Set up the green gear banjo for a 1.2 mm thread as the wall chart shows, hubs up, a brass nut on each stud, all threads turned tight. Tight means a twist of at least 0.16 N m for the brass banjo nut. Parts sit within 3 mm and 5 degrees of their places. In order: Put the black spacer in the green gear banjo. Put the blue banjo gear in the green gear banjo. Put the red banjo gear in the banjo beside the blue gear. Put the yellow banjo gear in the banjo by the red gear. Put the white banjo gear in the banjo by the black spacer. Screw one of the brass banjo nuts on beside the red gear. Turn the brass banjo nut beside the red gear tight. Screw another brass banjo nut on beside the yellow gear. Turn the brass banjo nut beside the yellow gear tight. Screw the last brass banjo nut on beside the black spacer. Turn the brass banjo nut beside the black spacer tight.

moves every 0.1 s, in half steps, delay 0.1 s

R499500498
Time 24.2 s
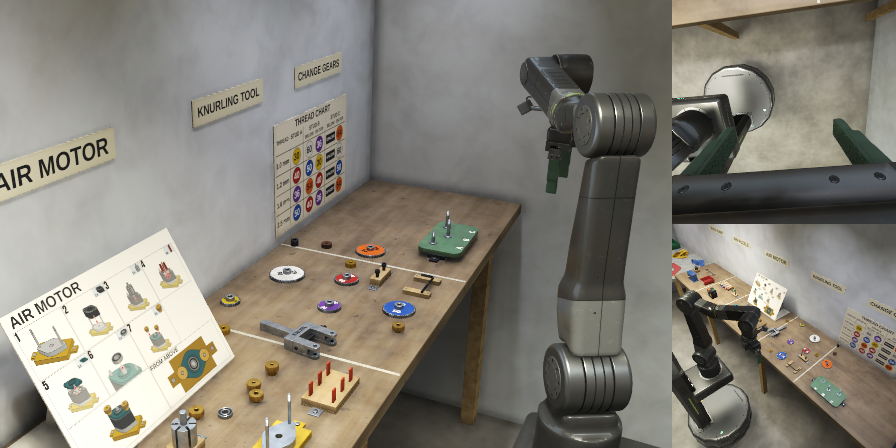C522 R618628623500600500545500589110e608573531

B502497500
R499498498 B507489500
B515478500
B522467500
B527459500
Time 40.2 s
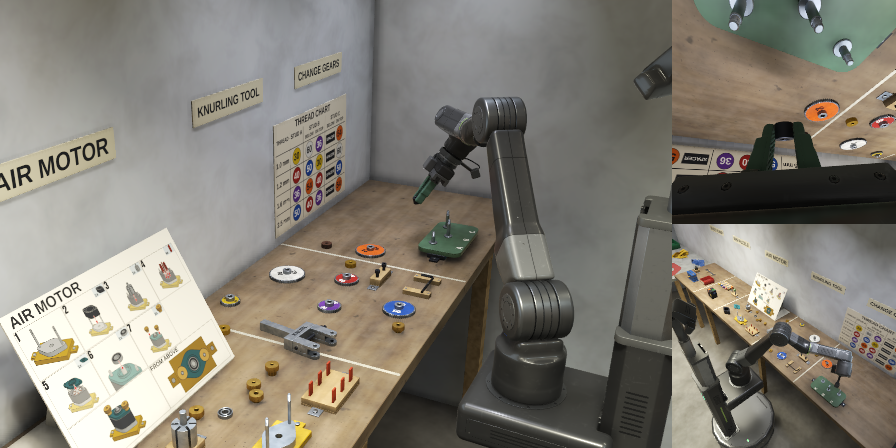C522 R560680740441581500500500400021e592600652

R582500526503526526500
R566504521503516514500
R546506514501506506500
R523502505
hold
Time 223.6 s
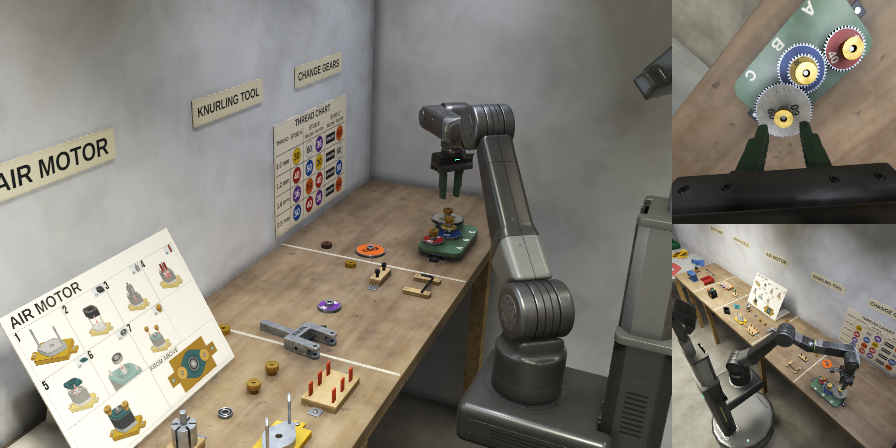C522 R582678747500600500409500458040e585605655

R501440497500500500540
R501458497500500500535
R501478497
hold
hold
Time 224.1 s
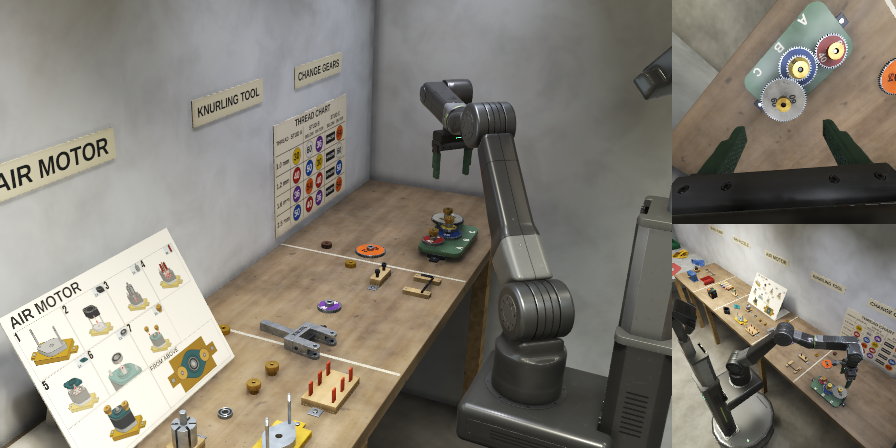C522 R582664747500600500409500458098e585604654

hold
hold
hold
hold
hold
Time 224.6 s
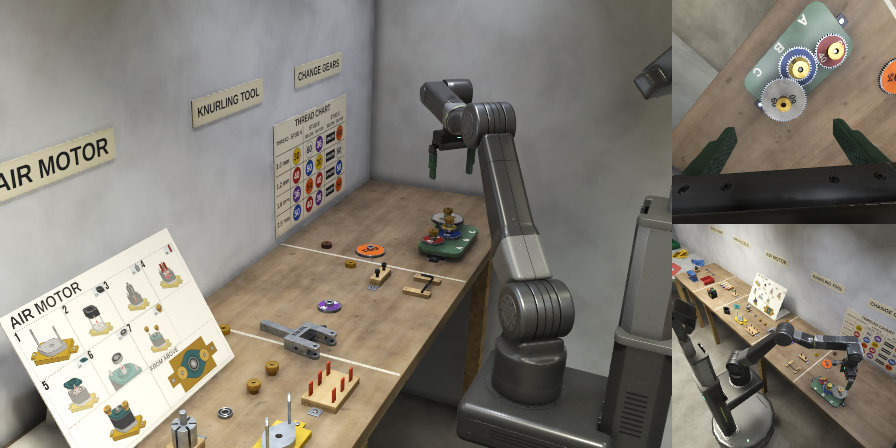C522 R582664747500600500409500458110e585604654

hold
hold
hold
hold
hold
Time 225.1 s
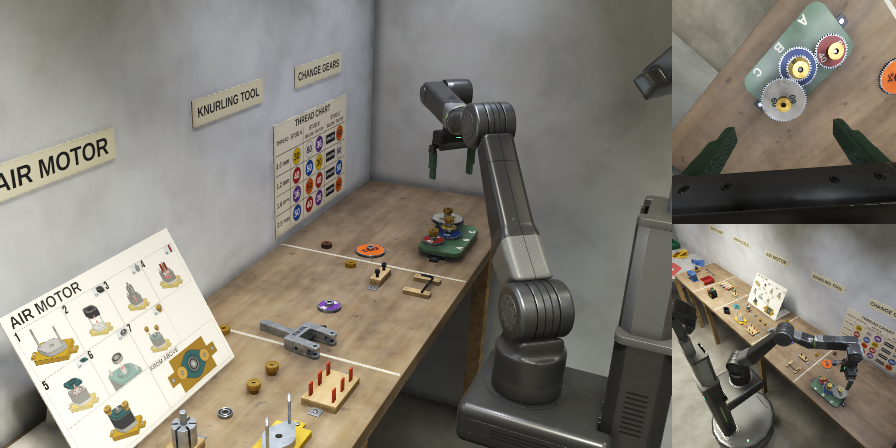C522 R582664747500600500409500458110e585604654

done
